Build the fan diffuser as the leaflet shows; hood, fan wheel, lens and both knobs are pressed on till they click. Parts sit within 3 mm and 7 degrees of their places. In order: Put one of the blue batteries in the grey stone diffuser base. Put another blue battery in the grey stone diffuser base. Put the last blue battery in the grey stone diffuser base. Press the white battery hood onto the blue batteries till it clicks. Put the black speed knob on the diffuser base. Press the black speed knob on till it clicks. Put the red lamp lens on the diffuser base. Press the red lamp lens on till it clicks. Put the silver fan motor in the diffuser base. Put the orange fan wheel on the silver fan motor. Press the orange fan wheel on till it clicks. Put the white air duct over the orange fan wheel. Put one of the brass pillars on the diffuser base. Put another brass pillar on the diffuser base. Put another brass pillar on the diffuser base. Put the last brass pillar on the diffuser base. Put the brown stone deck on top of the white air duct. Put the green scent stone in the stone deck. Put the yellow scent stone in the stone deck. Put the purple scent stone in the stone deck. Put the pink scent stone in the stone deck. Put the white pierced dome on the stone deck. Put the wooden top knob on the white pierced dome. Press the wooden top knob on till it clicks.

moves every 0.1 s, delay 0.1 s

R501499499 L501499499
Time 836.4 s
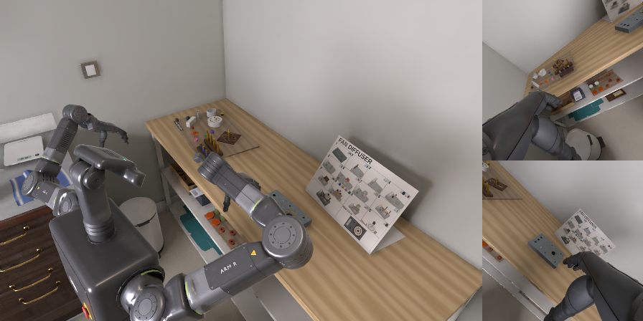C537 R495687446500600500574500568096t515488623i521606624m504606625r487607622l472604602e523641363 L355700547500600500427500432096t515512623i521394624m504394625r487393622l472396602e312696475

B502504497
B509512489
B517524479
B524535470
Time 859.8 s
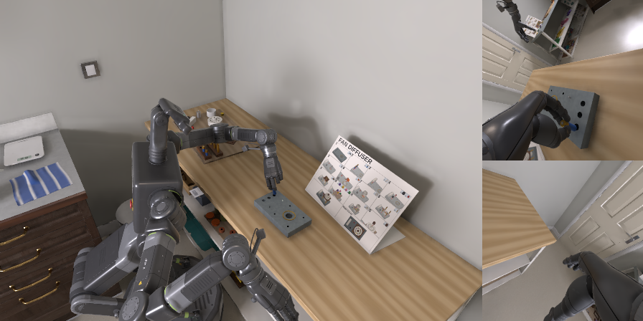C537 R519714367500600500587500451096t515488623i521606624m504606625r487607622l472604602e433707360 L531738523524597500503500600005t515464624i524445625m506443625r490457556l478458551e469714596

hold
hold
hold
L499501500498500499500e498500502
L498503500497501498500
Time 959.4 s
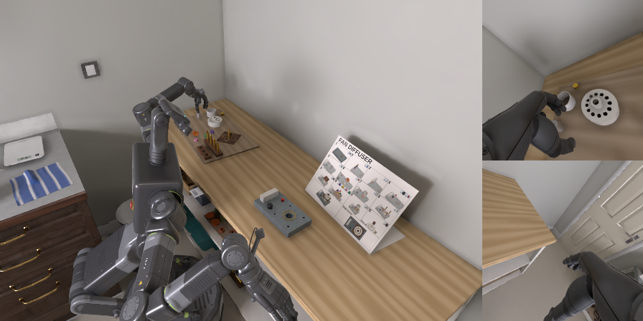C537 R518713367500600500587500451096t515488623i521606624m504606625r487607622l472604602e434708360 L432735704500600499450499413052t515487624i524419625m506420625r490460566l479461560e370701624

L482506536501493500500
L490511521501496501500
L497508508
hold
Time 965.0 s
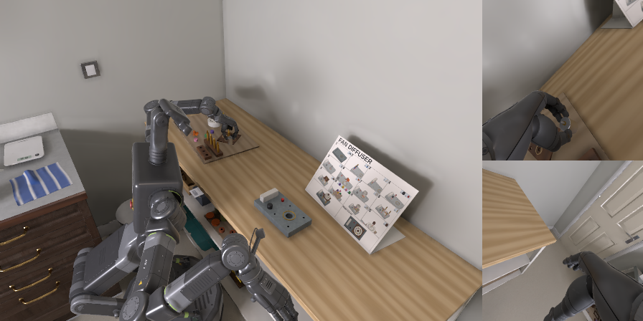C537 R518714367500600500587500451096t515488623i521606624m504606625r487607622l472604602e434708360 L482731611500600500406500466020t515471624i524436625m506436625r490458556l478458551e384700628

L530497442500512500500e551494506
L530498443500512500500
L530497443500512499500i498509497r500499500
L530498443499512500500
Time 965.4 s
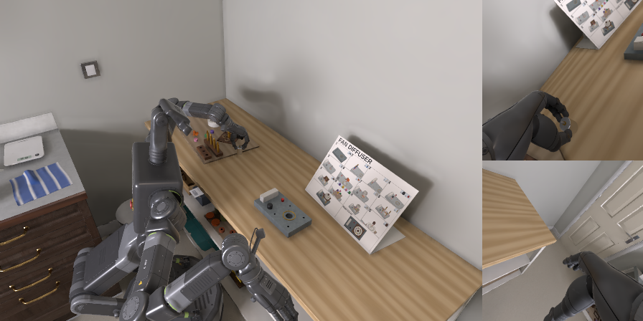C537 R518714367500600500587500451096t515488623i521606624m504606625r487607622l472604602e434708360 L495731587500600501401500483020t515471624i524436625m506436625r490458556l478458551e406698631

L530497443499513500500
L530498443499513500500e558493482
L530498443500512499500e556493478
L530497443500512499500e555494473
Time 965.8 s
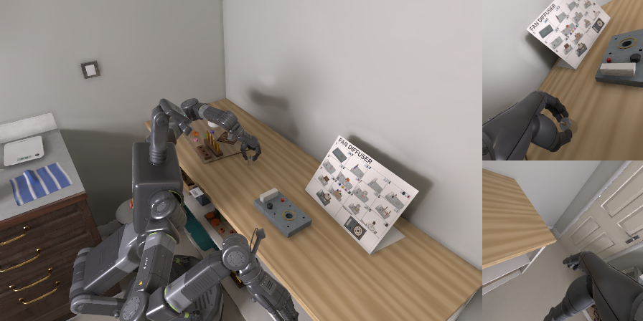C537 R519714367500600500587500451096t515488623i521606624m504606625r487607622l472604602e434708360 L508730563499600500400499502020t515472624i523436625m506437625r490457556l478458551e432696625

L529497444500512499500e552496469
L529496443499512499500e549495464
L529497443499512500500e545497462
L529497444499512500500e542498459
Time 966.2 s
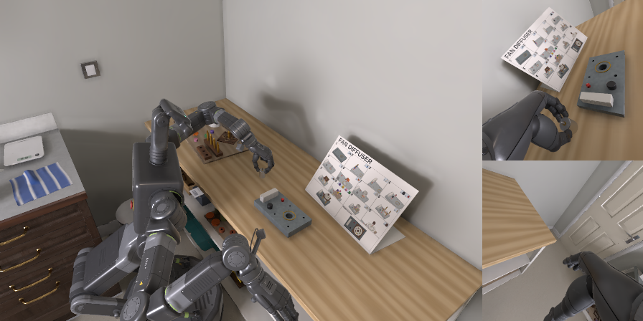C537 R519714367500600500587500451096t515488623i521606624m504606625r487607622l472604602e434708360 L521729538500600500402500519020t515472624i523436625m506437625r490457556l478458551e455694612

L529498444500512499500e538499457
L529497444500512499500e534498454
L529496444500512499500e531498450
L529497445499512499500e527499449
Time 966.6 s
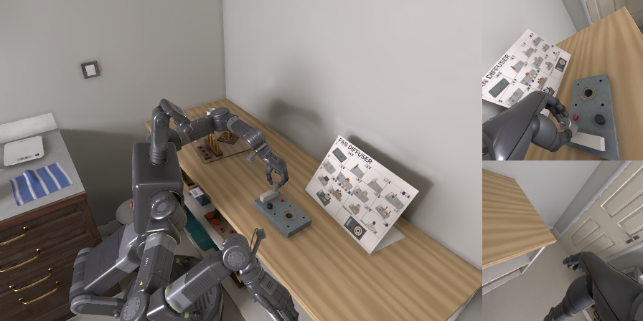C537 R519714367500600500587500451096t515488623i521606624m504606625r487607622l472604602e434708360 L534728513499600500407499537020t515472624i523436625m506437625r490457556l478458551e472693593

L528499446499512499500
L523507457499510499500
L515517470499507499500
L508524486
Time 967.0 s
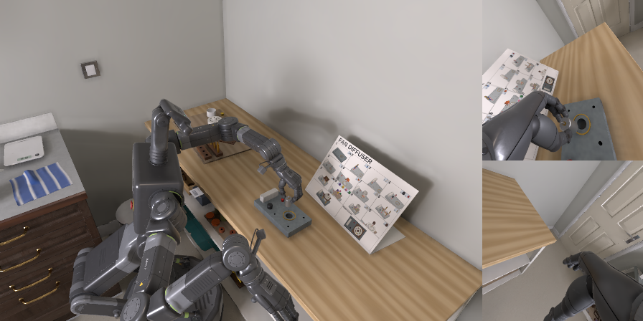C537 R519714367500600500587500451096t515488623i521606624m504606625r487607622l472604602e434708360 L545730493499600500414499551020t515472624i523436625m506437625r490457556l478458551e482694573

L502525497
L499515502
L499505502
hold
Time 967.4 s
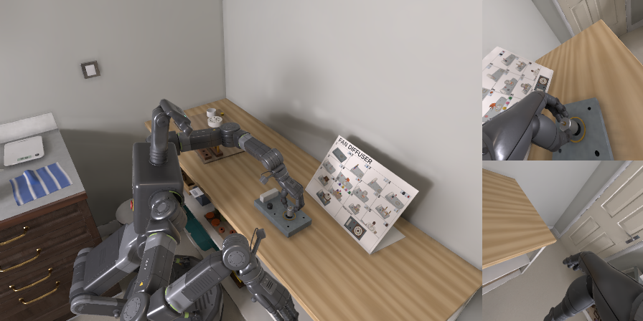C537 R519714367500600500587500451096t515488623i521606624m504606625r487607622l472604602e434708360 L547739490500600499415500552020t515472624i523436625m506437625r490457556l478458551e483699569

hold
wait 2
L498498502
L497497502
L497497502
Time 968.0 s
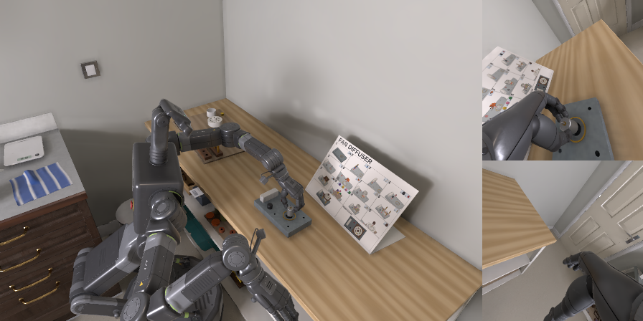C537 R519714367500600500587500451096t515488623i521606624m504606625r487607622l472604602e434708360 L547739490500600500415500552020t515472624i523436625m506437625r490457556l478458551e483700570

hold
hold
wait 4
L499502500
L499506500499500501500
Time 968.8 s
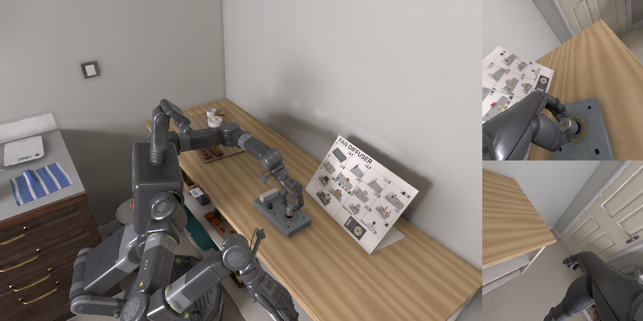C537 R519714367500600500587500451096t515488623i521606624m504606625r487607622l472604602e434708360 L546739491500600500415500552020t515472624i523436625m506437625r490457556l478458551e483699570

L499509500
L498509500
L498505501
L499501501
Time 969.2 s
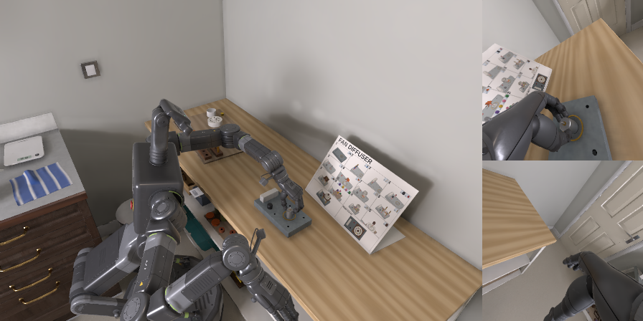C537 R519714367500600500587500451096t515488623i521606624m504606625r487607622l472604602e434708360 L546742491499600499415500552020t515472624i523436625m506437625r490457556l478458551e483702570

hold
hold
L499502500
L499505501
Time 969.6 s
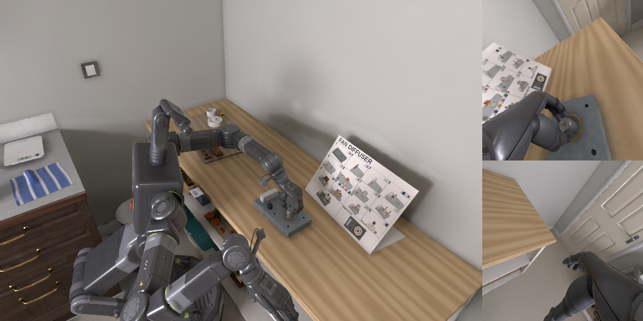C537 R519714367500600500587500451096t515488623i521606624m504606625r487607622l472604602e434708360 L546743491499600499415500552020t515472624i523436625m506437625r490457556l478458551e483702570

L499506501
L499505501
L498504501e500499499
L498503501
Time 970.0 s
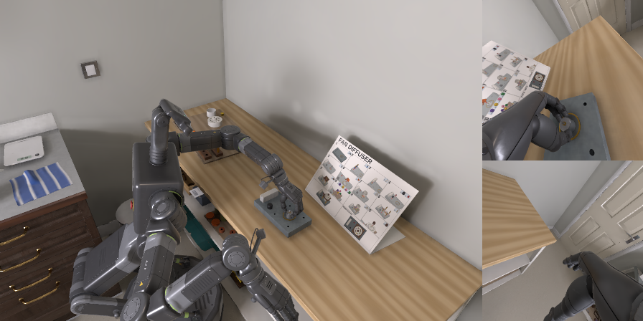C537 R519714367500600500587500451096t515488623i521606624m504606625r487607622l472604602e434708360 L546746491499600499415500552020t515472624i523436625m506437625r490457556l478458551e483704570

hold
hold
hold
Lt501488496i499507498m501505498
Lt500496499i500502499m500502499
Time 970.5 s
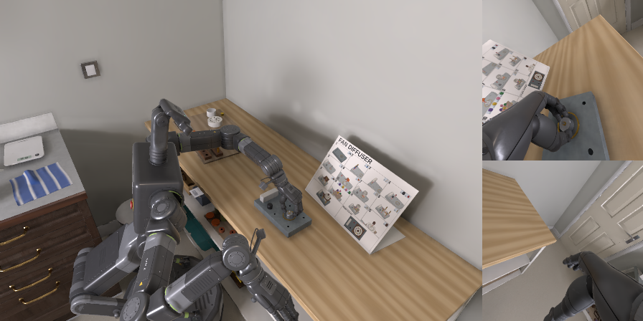C537 R519714367500600500587500451096t515488623i521606624m504606625r487607622l472604602e434708360 L546747491499600499415500552021t515472624i523436625m506437625r490457556l478458551e483704571

L499497500t500501500i500499500m500499500
Lt500501500i500498500m499499500
L499498501t500501500i500498500m500498500
L499499501t500502500i500498500m500498500
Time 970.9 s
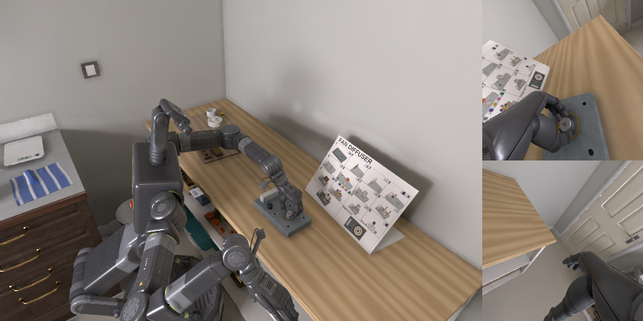C537 R519714367500600500587500451096t515488623i521606624m504606625r487607622l472604602e434708360 L546747491499600499415500552024t515474624i523434625m505435625r490457556l478458551e483703570

L499497501t500505500i500495500m500494500r500501501l500501501
L499495500t500506500i500494500m500493500r500502504l500500503
L499492500501500499500r500501504l500501504
L498487501m501497500r500501507l501503504
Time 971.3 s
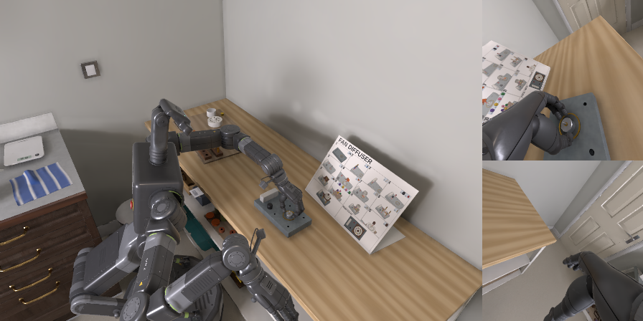C537 R519714367500600500587500451096t515488623i521606624m504606625r487607622l472604602e434708360 L546746491499600499415500552035t515479624i524429625m506429625r490459558l478458553e483703570

L496474503r500501505l501502505
L493464509r500501505
L483471525500499500500r500500502
L471485542r500500502l500500502e484491544
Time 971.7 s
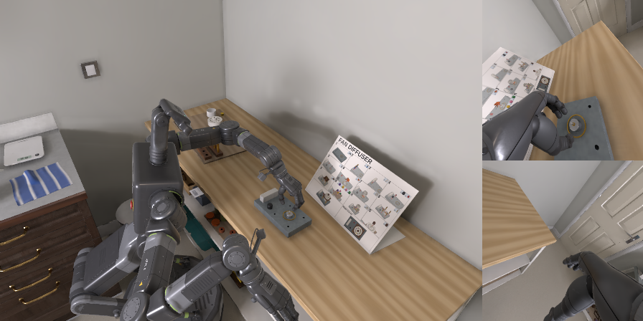C537 R519714367500600500587500451096t515488623i521606624m504606625r487607622l472604602e434708360 L544735493500600500414500552038t515480624i524427625m507427625r490460565l479461558e482698572

L465494551500498500500
L463496554
L463497553500498501500
L462498553500498501500e463501548
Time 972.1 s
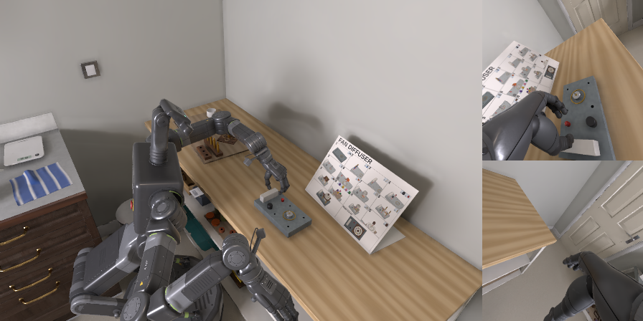C537 R519714367500600500587500451096t515488623i521606624m504606625r487607622l472604602e434708360 L530732514501600500413501550038t515480624i524427625m507427625r490460566l478461560e473697592

L462498553e459499545
L463498553501499501500
L464498553500498501500
L463497553500498501500
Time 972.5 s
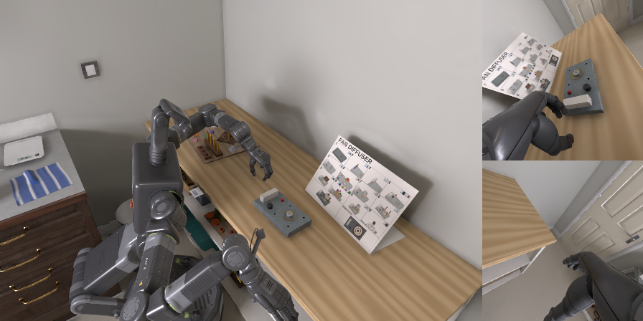C537 R519714367500600500587500451096t515488623i521606624m504606625r487607622l472604602e434708360 L515731536501600500412500547038t515480624i524427625m507427625r490460566l478461560e455697612

L462498553500498501500
L462498554
L463498553500498501500
L464497553e432498516
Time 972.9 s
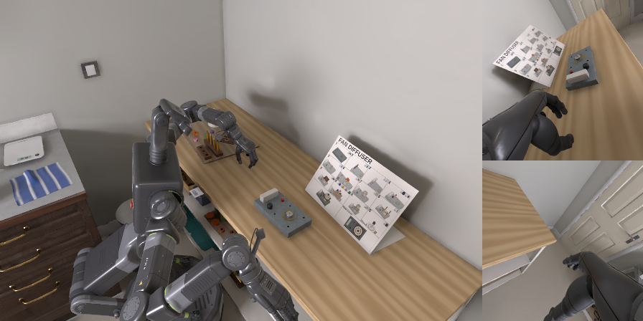C537 R519714367500600500587500451096t515488623i521606624m504606625r487607622l472604602e434708360 L499731558500600500411501545038t515480624i524427625m507427625r490460566l478461560e430700626

L464498553500498500500
L464497553
L464498553500498501500
L464498553
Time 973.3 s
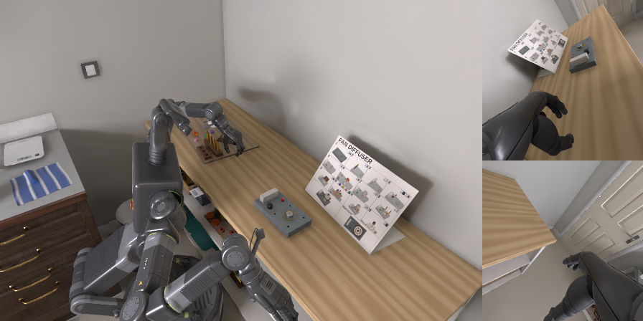C537 R518714367500600500587500451096t515488623i521606624m504606625r487607622l472604602e434708360 L484730580501600500410501543038t515480624i524427625m507427625r490460566l478461560e401700631

L465498552500498501500
L465497552
L465498552501498500500
L465498553e460502483
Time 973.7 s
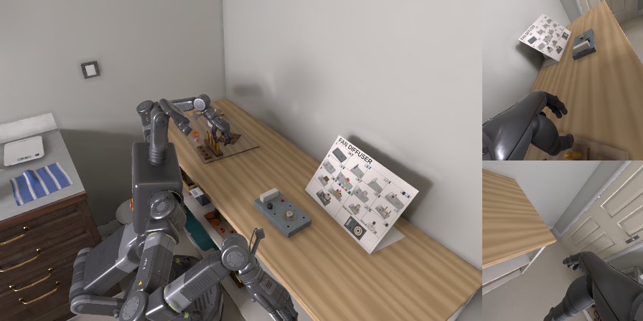C537 R518714367500600500587500451096t515488623i521606624m504606625r487607622l472604602e434708360 L468729602500600499408501540038t515480624i524427625m507427625r490460566l478461560e375699626

L464498553500499501500e467504484
L465498552500499501500e474503486
L465498553500498501500e479504488
L466498552
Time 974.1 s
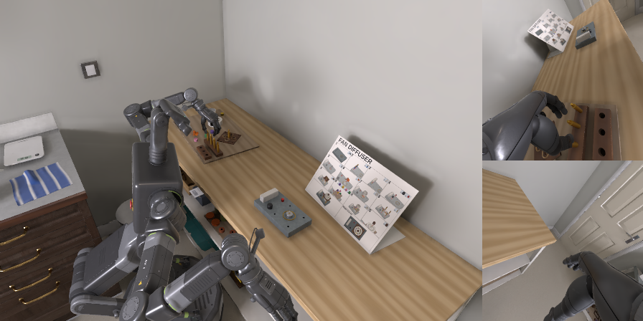C537 R518713367500600500587500451096t515488623i521606624m504606625r487607622l472604602e434708360 L453728624500600500407501538038t515480624i524427625m507427625r490460566l478461560e361700619

L465498553501498501500
L465498552501498501500
L465498552501498500500
L467499551
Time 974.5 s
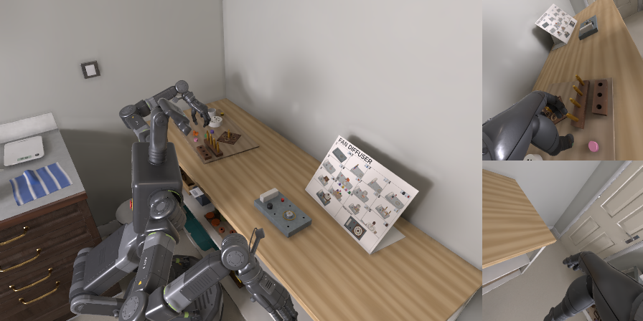C537 R518713367500600500587500451096t515488623i521606624m504606625r487607622l472604602e434708360 L437727646500600500406500535038t515480624i524427625m507427625r490460566l478461560e356701616

L471506544500499501500
L478516535500498501500
L488527521e501504501
L495533510e499506500
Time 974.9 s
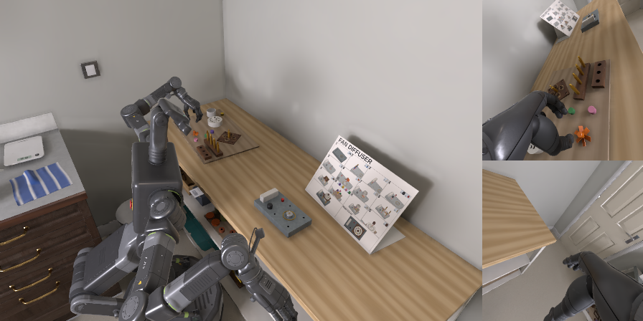C537 R518713367500600500587500451096t515488623i521606624m504606625r487607622l472604602e434708360 L425732663501600499406501533038t515480624i524427625m507427625r490460566l478461560e357700616

L499532503
L501527500
L502515499
hold
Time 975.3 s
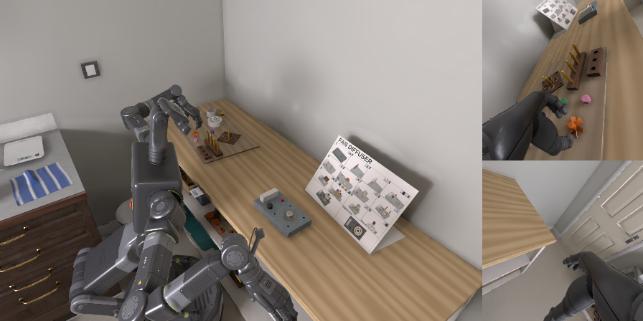C537 R518713367500600500587500451096t515488623i521606624m504606625r487607622l472604602e433707360 L424744664500600500406500533038t515480624i524427625m507427625r490460566l478461560e356702616

L501500500
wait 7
L503500499
hold
hold
